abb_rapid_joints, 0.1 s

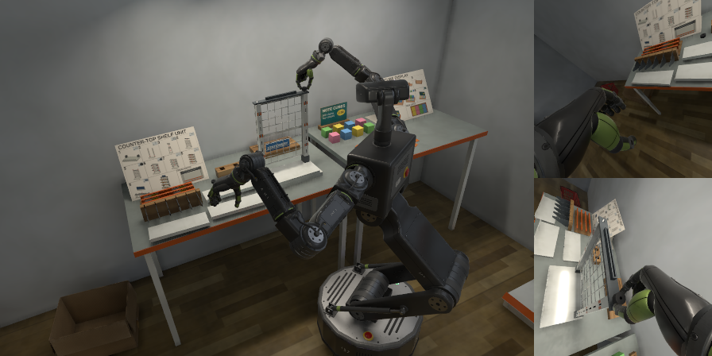R joints 126 43 -87 59 103 -90 -5, 551 -300 1199, 0 0 -100, 90 43 0, 9, tips 16 31 124, 16 66 125, 6 45 63, -10 43 56, -22 42 50. L joints 116 97 -79 111 80 -87 26, 378 503 1050, 9 2 -100, -96 -27 -9, 56, tips 15 -11 124, 21 -82 125, 4 -83 125, -13 -82 122, -27 -85 109. Torso joints 310. Base. Camera -404 1220 1798, 54 -65 -53, -80 -60 -7
T_ROB_R: MoveAbsJ [126.3,42.8,-87.0,58.7,103.4,-90.3,-4.7], vmax, fine, tool0;
T_ROB_R: g_MoveTo 9.4;
T_ROB_R: Set_thumb [15.9,30.7,124.1];
T_ROB_R: Set_index [15.6,65.6,124.9];
T_ROB_R: Set_middle [6.3,44.7,63.2];
T_ROB_R: Set_ring [-10.5,43.0,55.7];
T_ROB_R: Set_little [-22.0,42.1,50.5];
T_ROB_L: MoveAbsJ [115.7,96.7,-79.2,110.6,80.2,-87.4,26.3], vmax, fine, tool0;
T_ROB_L: g_MoveTo 56.5;
T_ROB_L: Set_thumb [14.8,-10.9,124.2];
T_ROB_L: Set_index [20.8,-82.0,125.0];
T_ROB_L: Set_middle [4.1,-82.7,125.3];
T_ROB_L: Set_ring [-12.7,-82.4,122.0];
T_ROB_L: Set_little [-27.4,-84.6,109.3];
Set_torso [310.3];
Set_base [0.0,0.0,0.0];

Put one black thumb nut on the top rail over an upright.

T_ROB_R: MoveAbsJ [125.8,43.6,-86.9,60.1,103.3,-89.6,-4.1], vmax, fine, tool0;
T_ROB_R: g_MoveTo 0.0;
T_ROB_R: Set_thumb [17.6,41.9,121.0];
T_ROB_R: Set_index [16.3,55.6,122.4];
T_ROB_R: Set_middle [6.3,44.8,63.1];
T_ROB_R: Set_ring [-10.2,42.5,55.9];
T_ROB_R: Set_little [-21.5,41.7,51.3];
T_ROB_L: g_MoveTo 56.7;
T_ROB_L: Set_thumb [14.9,-10.4,124.4];
T_ROB_L: Set_index [20.8,-82.5,125.1];
T_ROB_L: Set_middle [3.7,-83.2,125.0];
T_ROB_L: Set_ring [-12.7,-81.8,121.9];
T_ROB_L: Set_little [-27.5,-84.8,108.8];
Set_base [0.2,0.1,0.0];
